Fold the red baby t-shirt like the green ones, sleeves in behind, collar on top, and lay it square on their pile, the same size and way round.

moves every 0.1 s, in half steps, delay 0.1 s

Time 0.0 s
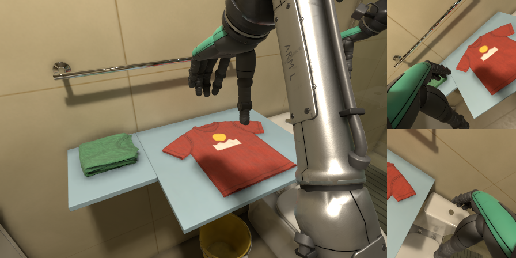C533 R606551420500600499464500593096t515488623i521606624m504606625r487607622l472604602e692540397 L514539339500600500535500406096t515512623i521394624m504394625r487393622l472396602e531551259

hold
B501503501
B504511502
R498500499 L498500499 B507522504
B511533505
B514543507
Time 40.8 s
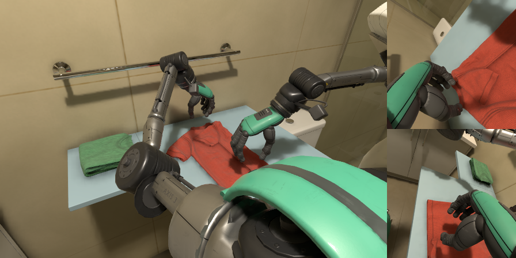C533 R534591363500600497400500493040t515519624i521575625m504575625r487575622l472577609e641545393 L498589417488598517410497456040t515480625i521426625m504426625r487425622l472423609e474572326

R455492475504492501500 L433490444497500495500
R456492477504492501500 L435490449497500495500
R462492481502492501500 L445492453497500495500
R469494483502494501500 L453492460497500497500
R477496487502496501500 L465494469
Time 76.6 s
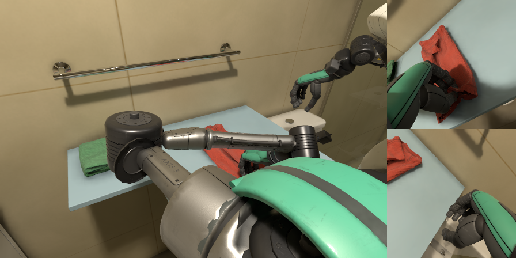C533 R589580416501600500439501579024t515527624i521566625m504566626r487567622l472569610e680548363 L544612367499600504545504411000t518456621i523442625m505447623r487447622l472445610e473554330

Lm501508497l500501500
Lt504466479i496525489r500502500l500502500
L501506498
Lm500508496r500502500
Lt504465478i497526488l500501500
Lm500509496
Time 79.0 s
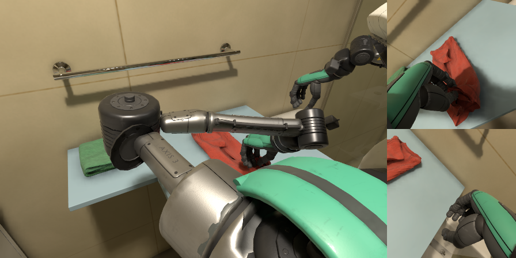C533 R589580416501600500439501579024t515527624i521566625m504566626r487567622l472569610e680548363 L543599368495600508545509411000t517455622i522442626m503451623r487452622l473450610e473544330

hold
hold
hold
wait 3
L498500499
hold
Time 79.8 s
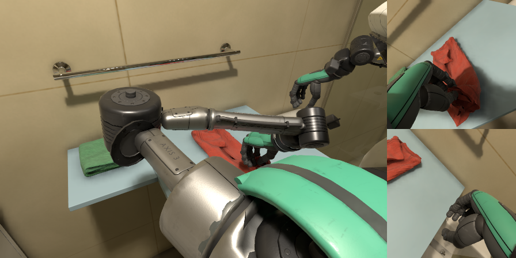C533 R589580416501600500439501579024t515527624i521566625m504566626r487567622l472569610e680548363 L543600368495600508545509411000t517455622i522442626m503451623r487452622l473450610e473544330

hold
hold
L499494502
L498490506
L495484509
L492478512502500499500
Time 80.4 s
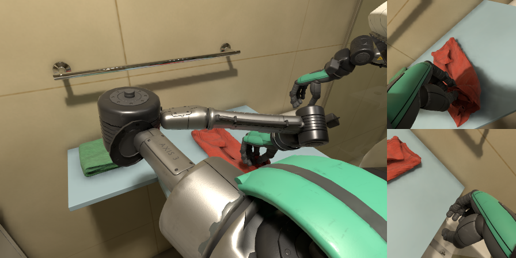C533 R589580416501600500439501579024t515527624i521566625m504566626r487567622l472569610e680548363 L543598368495600508545509411000t517455622i522442626m503451623r487452622l473450610e473543329

L491472518
L488470520
L488470521
L490472522
L490474522
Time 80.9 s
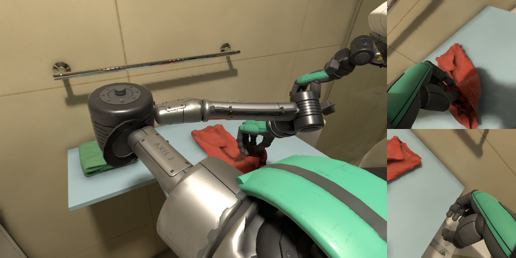C533 R589580416501600500439501579024t515527624i521566625m504566626r487567622l472569610e680548363 L540591374496600509545510411000t517455622i522442626m503451623r487452622l473450610e471541327

L488478521
L485480525
L484480527499500498500
L486480529495500496500
L485482531495500496500e497490495
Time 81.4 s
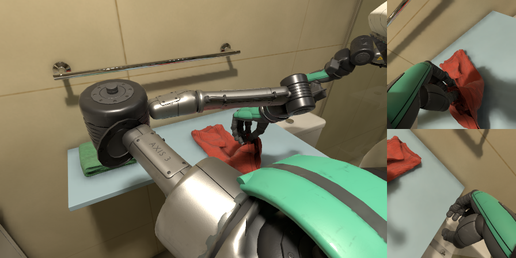C533 R589580416501600500439501579024t515527624i521566625m504566626r487567622l472569610e680548363 L537586380497600508545509411000t517455622i522442626m503451623r487452622l473450610e469540325

L483484533494500498500
L481486532493500496500
L481486532493500496500
L483492533493500496500
L482496534493500496500
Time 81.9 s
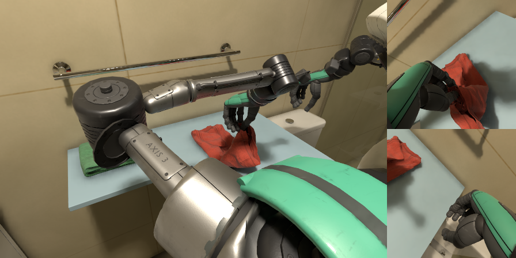C533 R589580416501600500439501579024t515527624i521566625m504566626r487567622l472569610e680548363 L532582388500600502545502411000t517455622i522442626m503451623r487452622l473450610e468539325

L481500538493500496500
L478502540491500495500
L478502542491500495500
L478500540491500495500
L482500536493500496500e510498509
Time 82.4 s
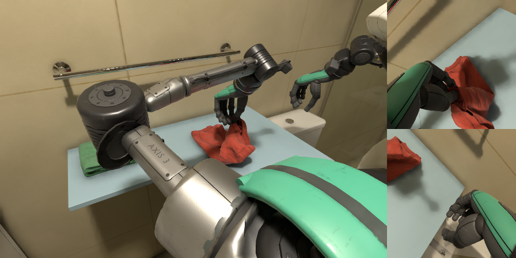C533 R589580416501600500439501579024t515527624i521566625m504566626r487567622l472569610e680548363 L527582398504600494545493411000t517455622i522442626m503451623r487452622l473450610e470541326

L487502525495500496500
L491500518497500497500
hold
L497498503
hold
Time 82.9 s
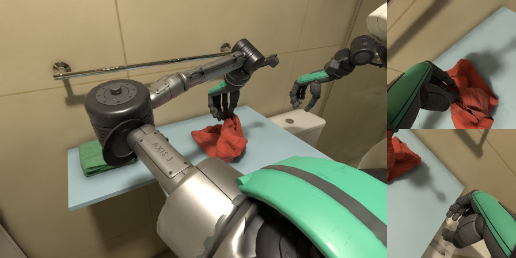C533 R589580416501600500439501579024t515527624i521566625m504566626r487567622l472569610e680548363 L525583403506599490545488411000t517455622i522442626m503451623r487452622l473450610e471540327

hold
L501500498
hold
L500500500
L497502503498500501500
L495504509
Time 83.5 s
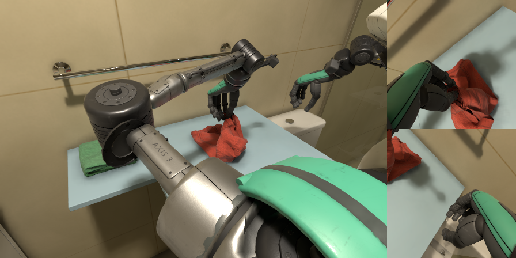C533 R589580416501600500439501579024t515527624i521566625m504566626r487567622l472569610e680548363 L524583403506599489545488411000t517455622i522442626m503451623r487452622l473450610e471541327

L492506514496500499500
L488510521497500497500
L486512527495500496500
L483514531494500498500
L483516531494500498500
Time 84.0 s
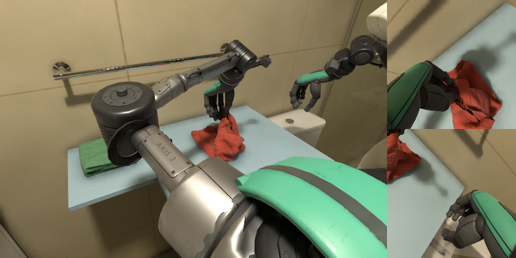C533 R589580416501600500439501579024t515527624i521566625m504566626r487567622l472569610e680548363 L521585409508599485545483412000t517455622i522442626m503451623r487452622l473450610e473542330

L484518529494500498500
L485516525495500496500
L487516523495500496500
L488516521497500497500
L488518521496500499500
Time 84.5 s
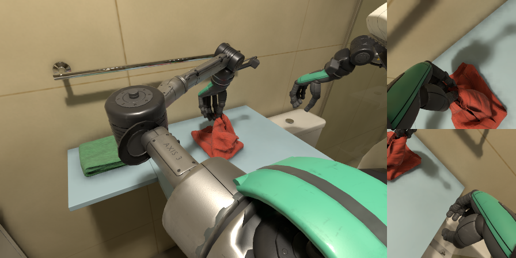C533 R589580416501600500439501579024t515527624i521566625m504566626r487567622l472569610e680548363 L517590416510597480544477413000t517455622i522442626m503451623r487452622l473450610e476545332

L488520520496500499500
L490522520494500498500
L489522518497500497500
L491520516497500497500
L490520514e509502507
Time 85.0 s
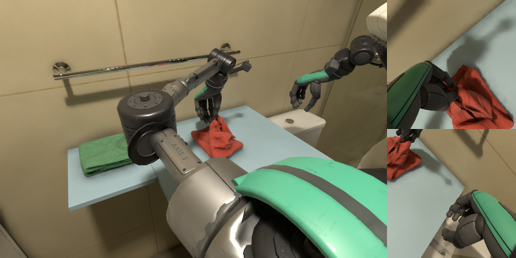C533 R589580416501600500439501579024t515527624i521566625m504566626r487567622l472569610e680548363 L515595420512596476544473414000t517455622i522442626m503451623r487452622l473450610e480548335

L492520512496500499500
L494520513
L494522513496500499500
L493522510
L493520509499500498500
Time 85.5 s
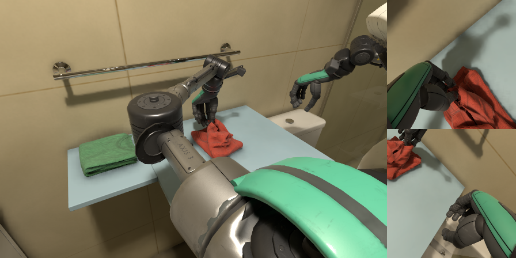C533 R589580416501600500439501579024t515527624i521566625m504566626r487567622l472569610e680549364 L513602424513595473543470415000t517455622i522442626m503451623r487452622l473450610e483550337

L496514505
L497510503498500499500
hold
hold
hold
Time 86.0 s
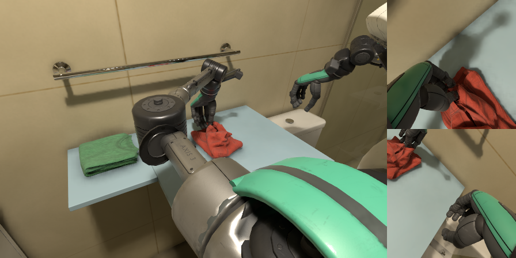C533 R589580416501600500439501579024t515527624i521566625m504566626r487567622l472569610e680549364 L512603424514595472543469415000t517455622i522442626m503451623r487452622l473450610e484551338

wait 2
Lt504464477
L499498502t503473485i498522491m501504498r500498500l499498500
Lt500493496i499510496m501497500r500493500l499493500
L499500502t499506502i500503499m501493502r500492500
L499500502t498514502i503498499m500488502r501492500l500492500
L499500502501498498500t497511503i501501499m500492503r500496500
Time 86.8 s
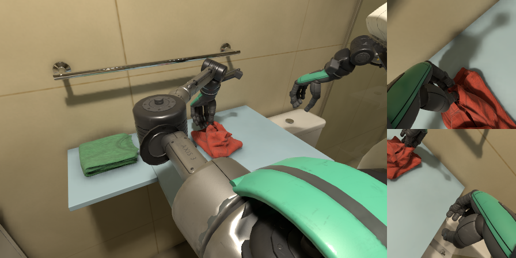C533 R589580416501600500439501579024t515527624i521566625m504566626r487567622l472569610e680549364 L512603425513595472543469415002t516460624i521442626m504444625r487444622l472442610e484551338

L499498502t498514501i501494499m500490501r500492500l501493500
Lt500503500i500498500m500498500r500496500l501496500
L500490500t500503499i500495500m500497499r500494500l500494500
L500482500501500502500l500497500
L502470499503500503500t500502500i500497500m500498500r500497500l500497500
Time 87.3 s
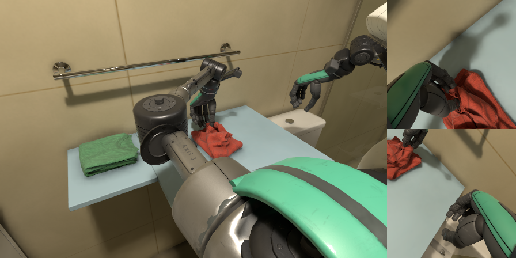C533 R589580416501600500439501579024t515527624i521566625m504566626r487567622l472569610e680549364 L512601425514595473544470415019t515470624i521436625m504436625r487436622l472434610e484550338

L503464497506500502500t500502500i500498500m500498500r500497500l500497500
L503462497508500502500m500498500r500498500
L501464496507500504500t500502500i500498500m500498500r500498500l500498500
L504474495505500504500
L508482494505502504500t500503500i500497500m500497500r500498500l500497500
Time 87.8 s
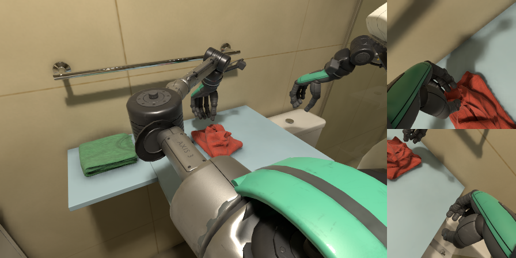C533 R589580416501600500439501579024t515527624i521566625m504566626r487567622l472569610e680548364 L513593425511597478544475414024t515472624i521434625m504434625r487433622l472431610e482547336

L514490487507502504500r500498500
L518492480509504505500t500503500i500497500m500497500r500497500l500497500e481488486
L523494471511506505500t500503500m500498500
L528494466511506505500t500503500i500497500m500497500r500497500l500497500
L531496463511506505500
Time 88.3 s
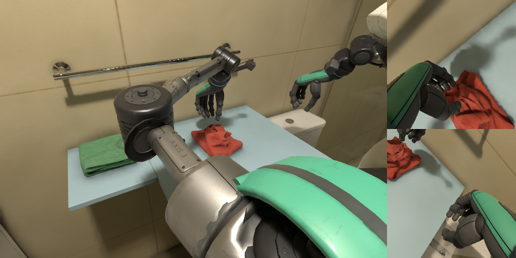C533 R589580416501600500439501579024t515527624i521566625m504566626r487567622l472569610e680548363 L519591418506599487542486410033t514477624i521429625m504429625r487429622l472427610e477545333

L531496465510506503500t501502500i500498500m500498500r500498500
L528496468510506503500
L523498471509506505500
L517504476507506504500
L514510479507504504500
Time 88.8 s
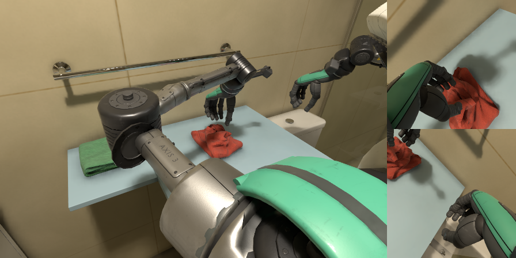C533 R589580416501600500439501579024t515527624i521566625m504566626r487567622l472569610e680548363 L524591412502600495537494407036t515478624i521428625m504428625r487428622l472426610e473545330

L513518483508504502500
L513524483506504502500
L510522488504504501500e491506493
L507516491504502501500e497500497
L504508495
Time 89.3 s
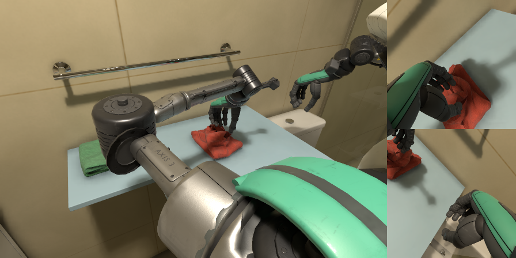C533 R589580416501600500439501579024t515527624i521566625m504566626r487567622l472569610e680548363 L527596408500600500535500406036t515478624i521428625m504428625r487427622l472426610e471546328

hold
hold
hold
L499502502
L499506502
L500514500
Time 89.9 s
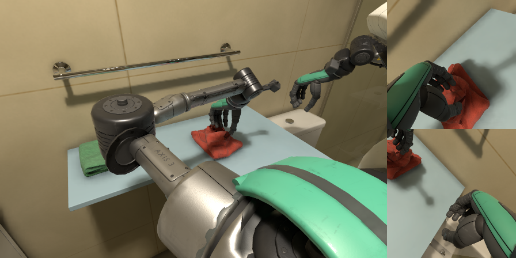C533 R589580416501600500439501579024t515527624i521566625m504566626r487567622l472569610e680548363 L527597408500600500535500406036t515478624i521428625m504428625r487427622l472426610e471547328

L500518500
L499522502
L499522502500502500500
L499522502
L499520502
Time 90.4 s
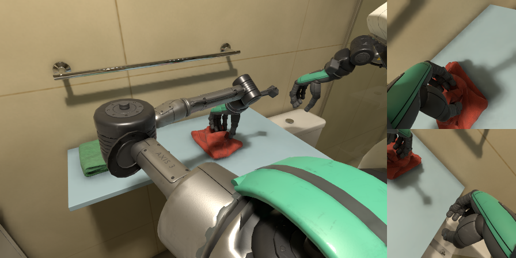C533 R589580416501600500439501579024t515527624i521566625m504566626r487567622l472569610e680548363 L527603409500600500534500406036t515478624i521428625m504428625r487427622l472426610e471549328

L499516502
L500510500
hold
hold
L500500500
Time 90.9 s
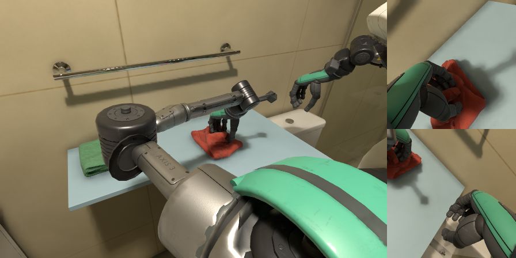C533 R589580416501600500439501579024t515527624i521566625m504566626r487567622l472569610e680548363 L527605409500600500534500406036t515478624i521428625m504428625r487428622l472426610e471551328

hold
Lt500498500i500502500m500502500r500502500l500502500
Lt500492499i499504499r500506500l500505500
Lt501484497i499508499m500504499
Lt501479495i499510498m500505499l500504500
Lt501482495i500510498m500506499r500503500l500503500
Li500507498m500506499r500504500l500504500
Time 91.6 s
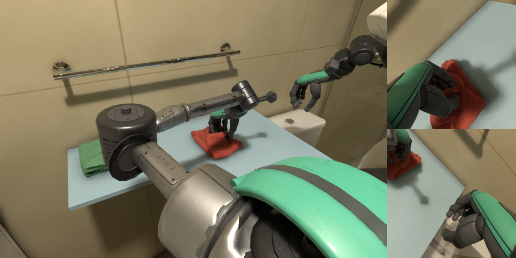C533 R589580416501600500439501579024t515527624i521566625m504566626r487567622l472569610e680548363 L527605409500600500534500406004t516456619i521440623m504435624r487434622l472432610e471551328

Lt500497499r500505500l500505500
Lt500501501i500502500m500503500r500505500l500505500
Li500503500m500502500
Lt500496499i500505499m500503499l501502500
Lt501492497i500507498m500504499r500502500l501502500
Lt501488495i500509497m500505499l500502500
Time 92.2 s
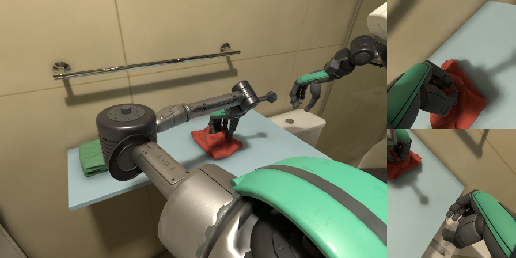C533 R589580416501600500439501579024t515527624i521566625m504566626r487567622l472569610e680548363 L527605409500600500534500406001t516456620i521442623m504439623r487440622l472438610e471551328

Lt502484493i499511496m500505499r500502500l500502500
Lt503477488i499516494m501507498r500502500l500502500
Lt504474485i499519492m501508497r500502500l500502500
Lt504472483i499521491m501508497r500502500l500502500
Li499522491m500509497r500502500l500502500
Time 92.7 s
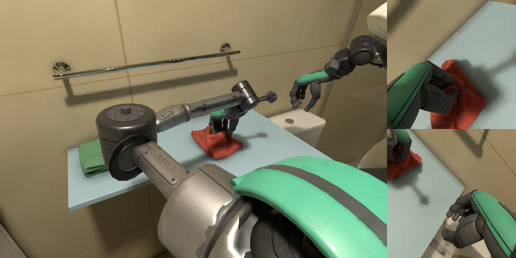C533 R589580416501600500439501579024t515527624i521566625m504566626r487567622l472569610e680548363 L527605409500600500534500406000t516452619i521440624m504443623r487443622l472441610e471551328

Lt505473483i500523490r500502500l500502500
Lt505475485m500510496
Lt504476485i504525490m501509496r500502500l500502500
Li504526489m501508496
Lt502476485i503527489r500502500l500502500
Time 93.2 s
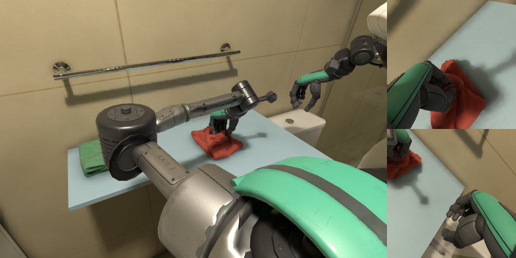C533 R589580416501600500439501579024t515527624i521566625m504566626r487567622l472569610e680548363 L527605409500600500534500406000t521448618i520439625m504450621r487446622l472444610e471551328

Lt500476484
Li499528488m500503499r500502500
Lt500475484l500501500
hold
Li500529488l500501500
Lt501475483m501504498r500501500l500501500
Li500530487
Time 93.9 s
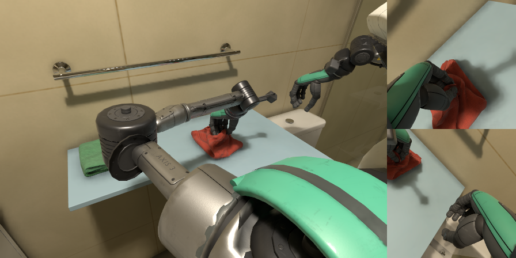C533 R589580416501600500439501579024t515527624i521566625m504566626r487567622l472569610e680548363 L527605409500600500534500406000t521448619i521438626m504452621r487448622l472446610e471551328

Lt500474483i499530487m500504499l500501500
hold
Lt500474482r500501500
Lt501473482i499531486l501501500
Lm501503498
hold
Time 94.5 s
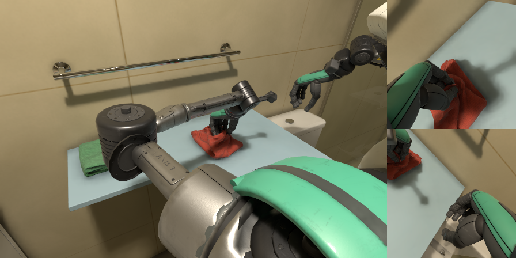C533 R589580416501600500439501579024t515527624i521566625m504566626r487567622l472569610e680548363 L527605409500600500534500406000t521448619i521438627m504454621r487450622l472448610e471551328

L498498501499498502500
L497496503499496502500l500501500
L496492505498494499500
L494488507499492498500
L491486510498490499500
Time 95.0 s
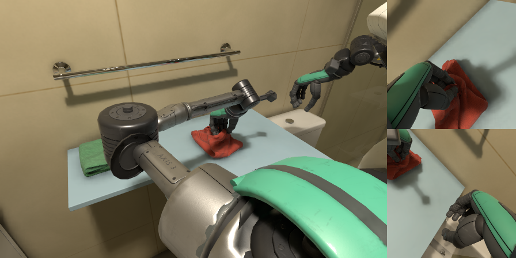C533 R589580416501600500439501579024t515527624i521566625m504566626r487567622l472569610e680548363 L526604410500600499538499407000t521448619i521438627m505454621r487450622l473449610e472550329

L490486512498490499500
L492484512498488499500
L492482512498488499500
L490484512496488499500
L490486512496488499500
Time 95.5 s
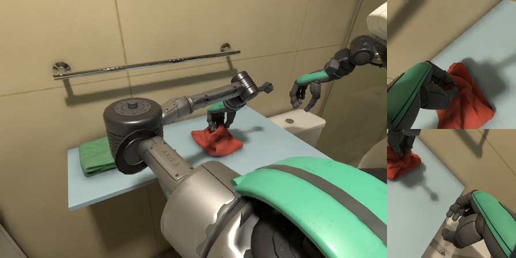C533 R589580416501600500439501579024t515527624i521566625m504566626r487567622l472569610e680548363 L524600413501600497547496412000t522448619i521438627m505454621r487450622l473449610e475549331

L490488512498490499500e509488507
L493488510500492500500
L496492507500494500500
L497492503500496500500
hold
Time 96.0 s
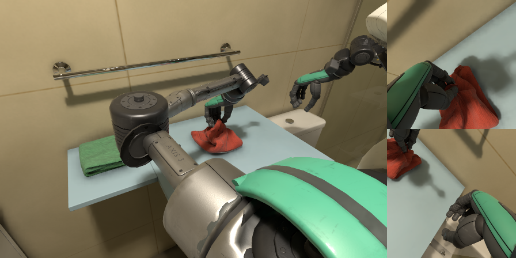C533 R589580416501600500439501579024t515527624i521566625m504566626r487567622l472569610e680549364 L522598415502600496553495415000t522448619i521438627m505454621r487450622l473449610e476547333

hold
hold
hold
hold
L500500500
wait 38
L500502500
L500506500502500501500
L499510498504502501500
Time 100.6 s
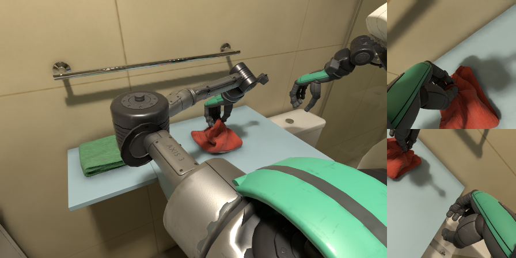C533 R589580416501600500439501579024t515527624i521566625m504566626r487567622l472569610e680549364 L522598415502600496553496415000t522448619i521438627m505454621r487450622l473449610e476547333

L497514497505504504500
L496518499507506504500
L496520499509506505500
L496522499511506505500
L496524499511506505500
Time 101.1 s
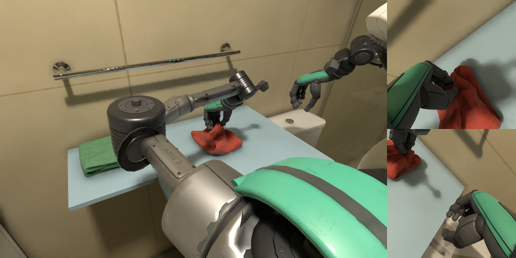C533 R589580416501600500439501579024t515527624i521566625m504566626r487567622l472569610e680549364 L521603415498600503549504413000t522448619i521438627m505454620r487450622l473449610e474549331

L496524499509506505500
L496522499509506505500
L496520499509504505500
L498516499510504503500
L498512499508504502500
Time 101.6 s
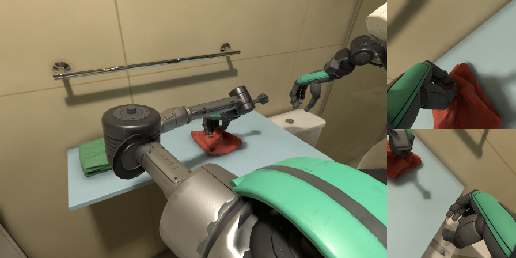C533 R589580416501600500439501579024t515527624i521566625m504566626r487567622l472569610e680549364 L520608416495599512544513411000t522448619i521438627m505455620r487450622l473449610e472552329

L496510501
L497506503501500502500
L497502503501500502500m500502499
L499500504502500501500t498482489i498526490m499499501r500498500l500498500
L497500503502500501500t495501500i499514496m499492504r500494500l500496499e500494500
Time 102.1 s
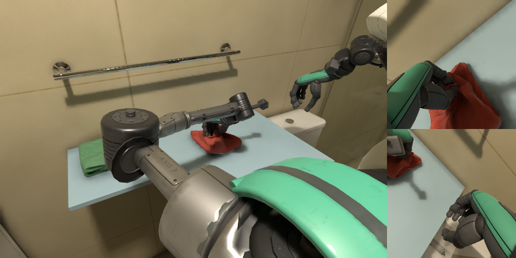C533 R589580416501600500439501579024t515527624i521566625m504566626r487567622l472569610e680549364 L519610416493599514543516411000t523448619i523438627m505455620r487450622l473449610e472553329

Lt492516505i497504498m499486505r500492500l500493500
L499500504502500501500t493517505i494504499m499488505r500493500l500495500
L499502504t494524506i497500498m500483505r500492500l500491500
L497502503t495517503i498500499r500496500l500495500
L497502503t497518502i499495500m500485503r500494500l500493500
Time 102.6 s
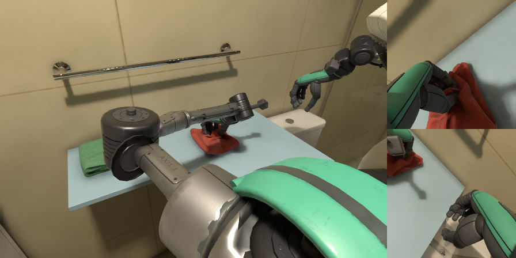C533 R589580416501600500439501579024t515527624i521566625m504566626r487567622l472569610e680548363 L519609417493599515543517411010t515465624i521441625m504440625r488440621l473438609e472552329

L497502503t498513501i500497500m500490502r500498500l500497500
L497504503t499516500i501494500m500488501r500495500l500494500
L497504503t499512500i501497500m500493500r500497500l500497500
L497504503t500514500i501494501m500492500r500494500l500494500
L499502504t501513500i500494500m500494499r500494500l500494500
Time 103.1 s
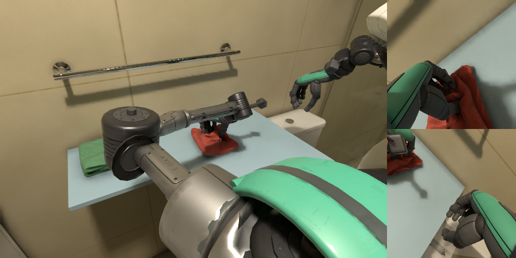C533 R589580416501600500439501579024t515527624i521566625m504566626r487567622l472569610e680548364 L518609418493599515543517411031t513477624i521436625m504427626r487435621l473433609e472552329

L499502504i500494500m500499499
L498502506t501511500i500494500r500495500l500495500
Lt502508500m500503500
L499504504i500501500m500499500r500499500l500499500
L499504504t501500500i500501500r500499500
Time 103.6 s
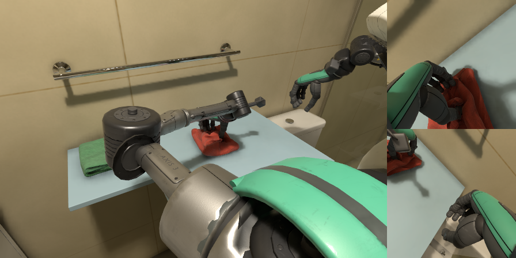C533 R589580416501600500439501579024t515527624i521566625m504566626r487567622l472569610e680548364 L517609420493599515543517411045t514487624i521428625m504426625r487427621l473425609e472552330

L499502504t501498501i500497500m500497500r500497500l500497500
L499502504t501497501i500493500r500495500l500495500
L498502506t501498501i500492500m500497500r500494500l500493500
L498502508t501500500i500494500m500497500r500495500l500495500
L496502505r500496500
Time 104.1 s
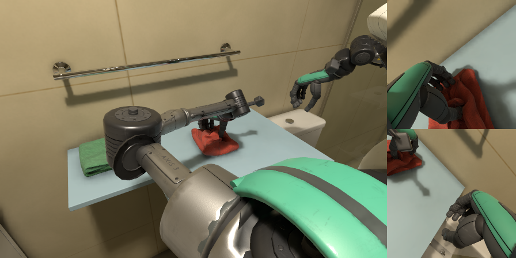C533 R589580416501600500439501579024t515527624i521566625m504566626r487567622l472569610e680548363 L517609421493599515543517411049t514486624i521422625m504422625r487422621l472419609e473552330

L496502505t501503500i500496500m500497500r500496500l500497500
L496502505i500498500
L498502506t501505500i500496500m500495500r500496500l500497500
L498502506i500498500m500498500r500498500l500498500
L498502506t502506500i500495500m500495500r500495500l500495500
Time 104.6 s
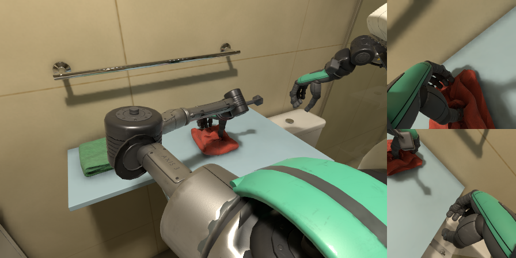C533 R589580416501600500439501579024t515527624i521566625m504566626r487567622l472569610e680548363 L516608422493599515543517411059t515490624i521417625m504417625r487416621l472415609e473552330

L498502506t502504501i500498500m500498500r500498500l500497500
L498502506t502506500i500496500m500496500r500496500l500497500
L499502504l500498500
hold
hold
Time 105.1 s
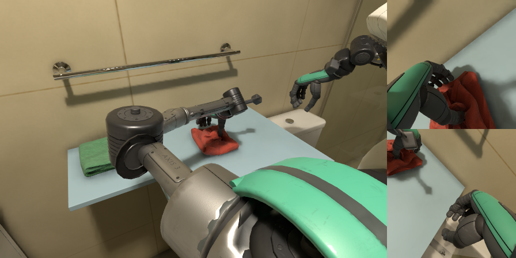C533 R589580416501600500439501579024t515527624i521566625m504566626r487567622l472569610e680548364 L516608423493599515543516411069t515496624i521412625m504412625r487412621l472410609e473553331

hold
Lt501501501
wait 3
Lt502501500
hold
Lt502501499
Lt501503499
L501500498t500501500i500501500m500501500r500502500l501502501
